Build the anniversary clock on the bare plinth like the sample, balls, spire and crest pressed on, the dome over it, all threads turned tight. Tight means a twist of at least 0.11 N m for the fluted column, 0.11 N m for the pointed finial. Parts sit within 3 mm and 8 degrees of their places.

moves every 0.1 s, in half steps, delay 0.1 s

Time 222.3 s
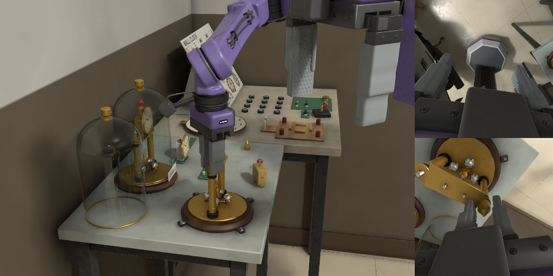C522 R499606466501600500557500418028e533529540 L530538360500600500455500589094e612478347

R502500500500350500500e502510502 Le500500498
R502500500500388500500
R500500500500432500500
hold
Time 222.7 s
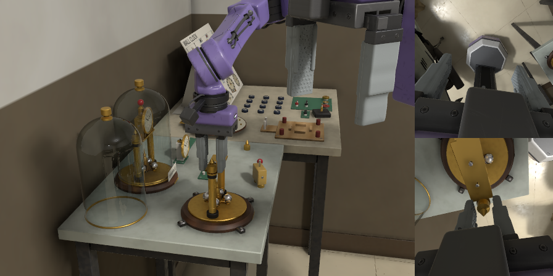C522 R499606466500600500596500472028e534531540 L530538361500600500455500589094e612478347

R500500500500490500473
hold
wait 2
R502500500500508500500
R502500500500546500500
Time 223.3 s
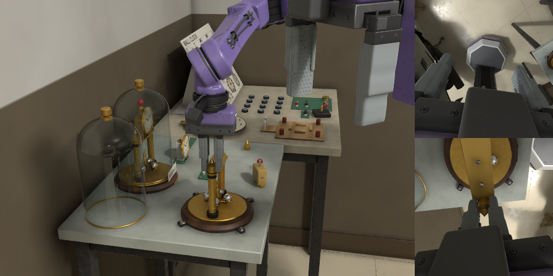C522 R499606466500600500599500485017e534531540 L530538361500600500455500589094e612478347

R502500500500592500500
R502500500500628500500
R502500500500648500500e498494500
R502500500500654500500
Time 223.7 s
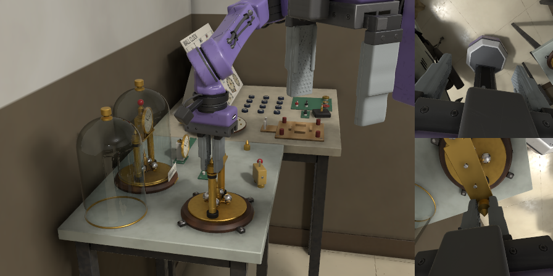C522 R499606466500600500592500460017e534530540 L530538360500600500455500589094e612478347

R500500500500656500500
R500500500500658500500
R500500500500658500500e500496502
R500500500500658500500
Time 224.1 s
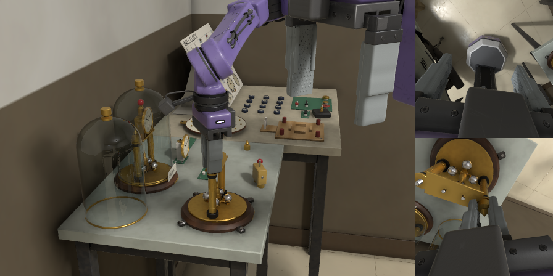C522 R499606466500600500526500403017e533529540 L530538360500600500455500589094e612478347

R500500500500658500500
R500500500500656500500
R500500500500656500500
R500500500500656500500e498494496
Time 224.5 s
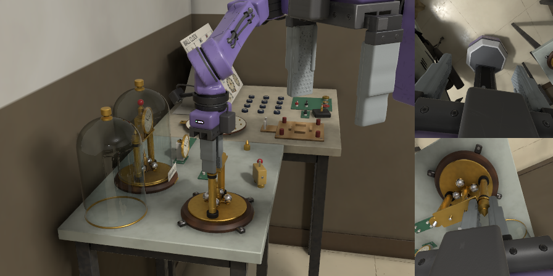C522 R499606466500600500447500415017e533528540 L530538360500600500455500589094e612478347

R500500500500658500500
R500500502500658500500
R502500502500658500500e500494500
R502500502500658500500
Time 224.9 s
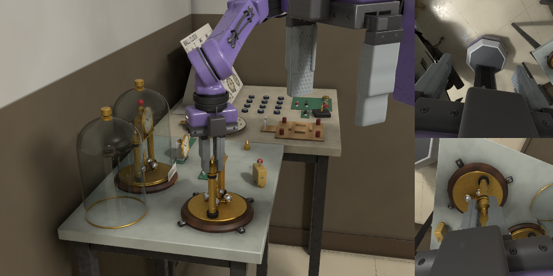C522 R499606466500600500402500481017e533527539 L530538360500600500455500589094e612478347

R502500502500658500500
R502500502500658500500e500492500
R502500502500656500500
R502498502500656500500
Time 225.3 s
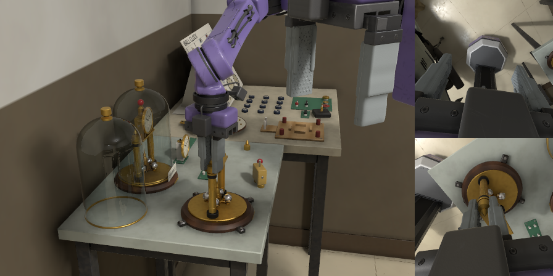C522 R499606466500600500420500560017e533525539 L530538360500600500455500589094e612478347

R502498500500656500500e498492496
R502498500500658500500
R502498500500658500500
R502498500500658500500
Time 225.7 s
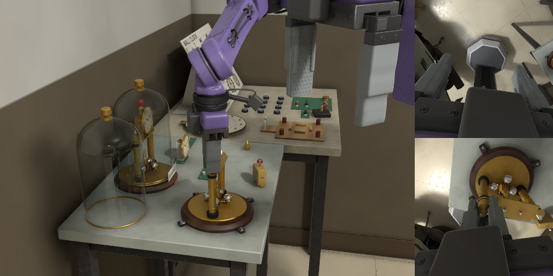C522 R499606466500600500489500599017e533524538 L530538360500600500455500589094e612478347

R502498500500658500500e500492500
R502498500500658500500
R502498500500650500500
R502498500500612500500
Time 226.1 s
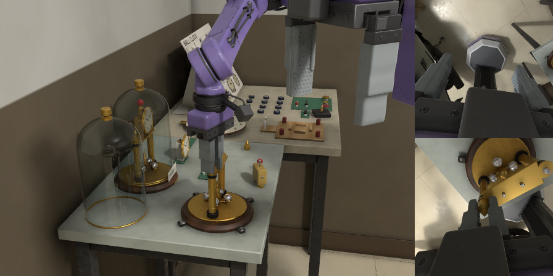C522 R499606466500600500565500576017e532522538 L530538360500600500455500589094e612478347

hold
hold
hold
hold
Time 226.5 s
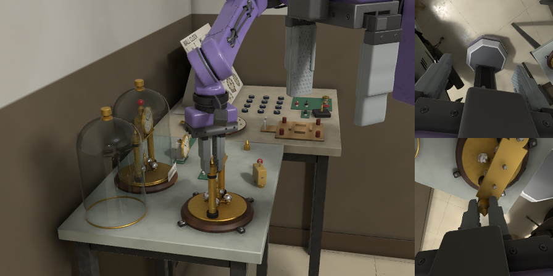C522 R499606466500600500593500537017e532521537 L530538361500600500455500589094e612478347

hold
R502498500500500500510
hold
hold
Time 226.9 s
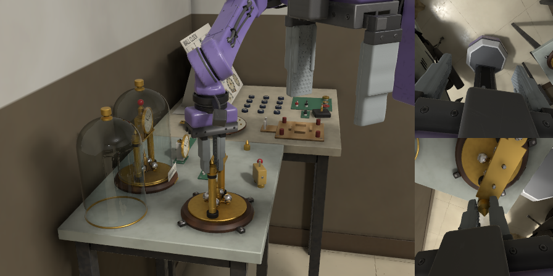C522 R499606466500600500593500536028e532521537 L530538361500600500455500589094e612478347

hold
R500500500500494500500
R500500500500456500500
R500500500500410500500e502512506
